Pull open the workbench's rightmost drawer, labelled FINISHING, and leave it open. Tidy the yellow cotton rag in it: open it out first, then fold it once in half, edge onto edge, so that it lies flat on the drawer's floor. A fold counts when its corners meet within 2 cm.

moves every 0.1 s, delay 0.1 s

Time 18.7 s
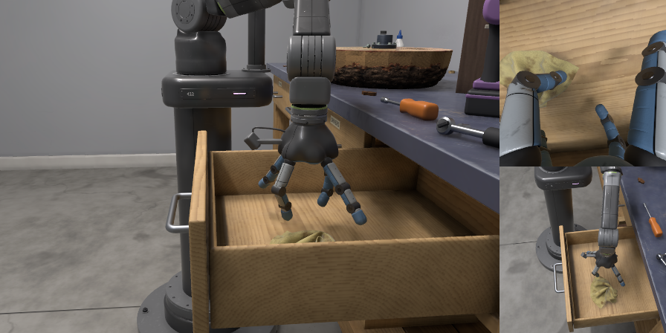C517 R524571427502600502576498565072t500456646i611500633m500544646r385500629e525468509

R500520500504500496500
R500512501
hold
R500501500
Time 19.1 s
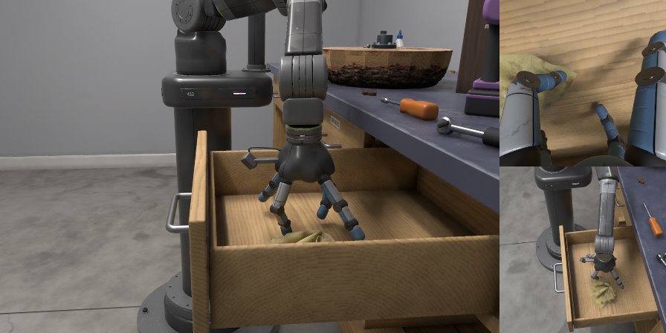C517 R524577427506600506576492564072t500456646i611500633m500544646r385500629e522472505

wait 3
R500501500
R500502500
R500503500
R500504500
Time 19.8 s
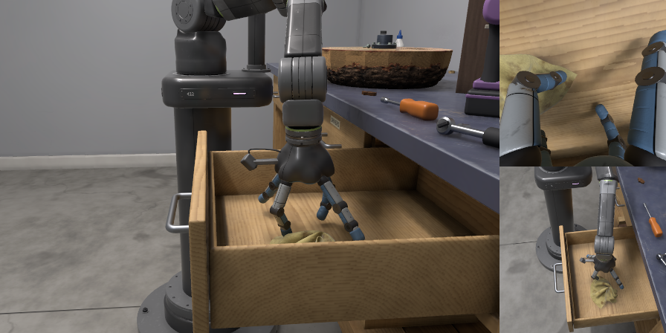C517 R524578427506600506576492564071t500456646i611500633m500544646r385500629e522473505

hold
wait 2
R500503503501500499500t500498501
R496503510
R491502518
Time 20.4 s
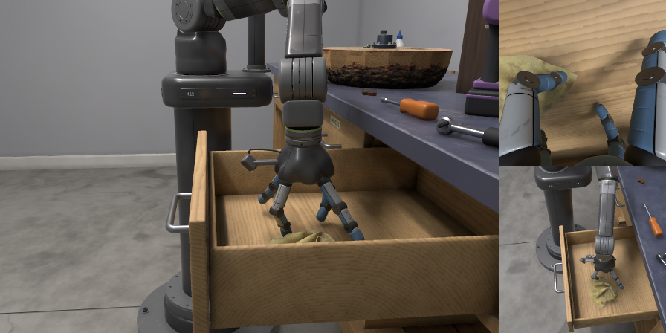C517 R524578427506600505576492564071t500457646i611500633m500544646r385500629e522472505

R487503525t500498501
R485503529
R484503530
R485502530
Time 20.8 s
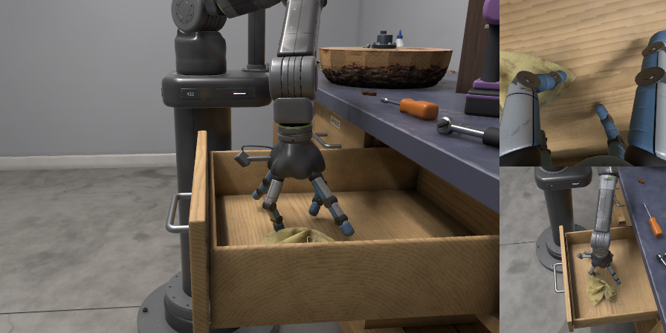C517 R520578435506600505576492564072t500456647i611500633m500544646r385500629e525466510

R487502526
R489502522
R493503514
hold
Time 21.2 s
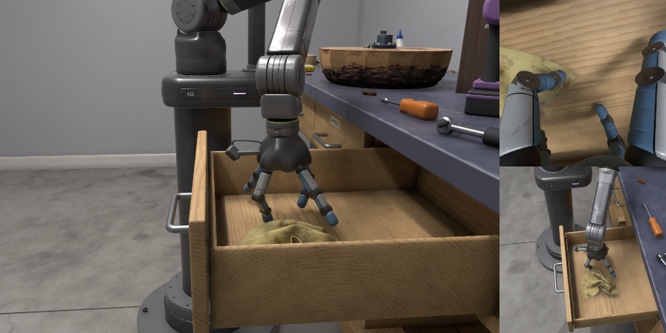C517 R516578443506600505576492564072t500455647i611500633m500544646r385500629e527462513

hold
hold
R500488499499500502500t500499500m500502500
R501477495497500504500t500496500m500504500
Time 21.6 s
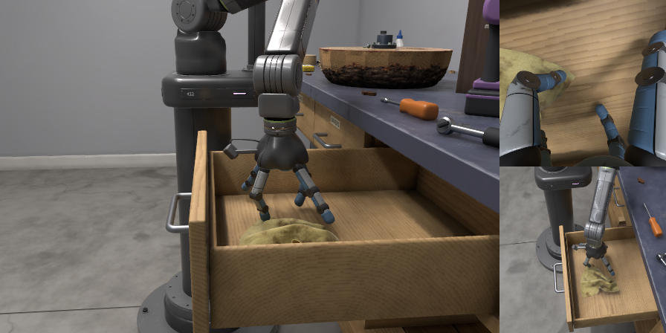C517 R516577445505600505576493564073t500455647i611500633m500544646r385500629e527461514

R506474478496501504500
R510483463498502503500t500498500
R512492451499503502500
R512498450
